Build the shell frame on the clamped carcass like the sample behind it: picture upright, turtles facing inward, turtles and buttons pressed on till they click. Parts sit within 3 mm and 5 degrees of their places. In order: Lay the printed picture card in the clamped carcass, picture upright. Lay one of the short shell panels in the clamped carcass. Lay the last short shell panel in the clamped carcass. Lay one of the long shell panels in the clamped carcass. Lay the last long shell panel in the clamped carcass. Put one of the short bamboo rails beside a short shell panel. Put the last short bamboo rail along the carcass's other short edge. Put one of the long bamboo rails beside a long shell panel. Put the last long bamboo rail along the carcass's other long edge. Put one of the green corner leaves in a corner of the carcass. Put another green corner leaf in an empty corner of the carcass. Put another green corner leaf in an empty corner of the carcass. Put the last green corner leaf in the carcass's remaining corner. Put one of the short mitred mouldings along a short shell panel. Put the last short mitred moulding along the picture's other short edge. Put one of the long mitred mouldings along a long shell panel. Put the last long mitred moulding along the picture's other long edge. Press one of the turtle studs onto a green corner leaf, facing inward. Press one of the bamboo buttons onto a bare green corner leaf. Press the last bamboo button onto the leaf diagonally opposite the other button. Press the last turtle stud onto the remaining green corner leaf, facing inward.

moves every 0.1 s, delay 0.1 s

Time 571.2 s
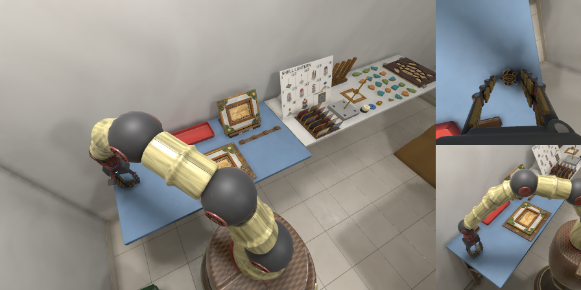C554 R393719353501600500402501480063e460578315

R501501500
hold
hold
R501498500500500500460
R501498500500500500460
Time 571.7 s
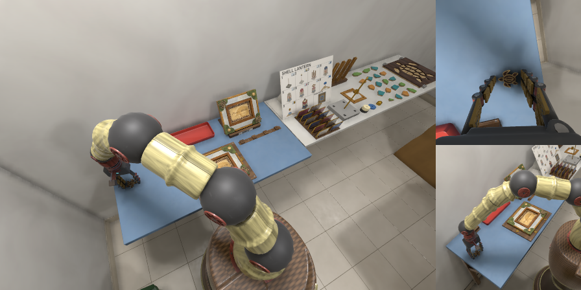C554 R392720353501600500402501480063e460579315

R501498500500500500460
hold
R502498499
R502498499500500501460
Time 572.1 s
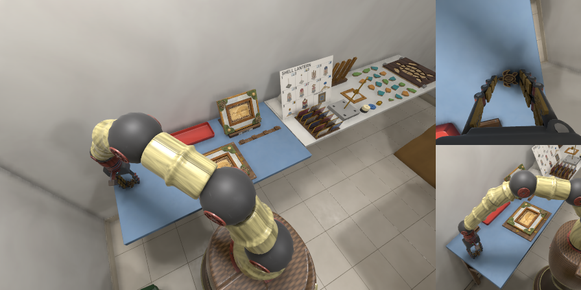C554 R392720353501600500402501480053e460579315

R502498499500500501460
R501498500500500500490
R501498500500500500490
R501498500500500500490
